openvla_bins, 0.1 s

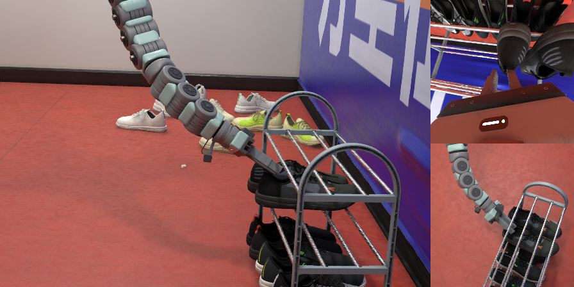R 165 69 1963, 82 56 7, -14 9 99, 26. Camera 891, 4 -96 -26

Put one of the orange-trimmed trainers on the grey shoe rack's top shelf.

134 133 128 128 128 128 59
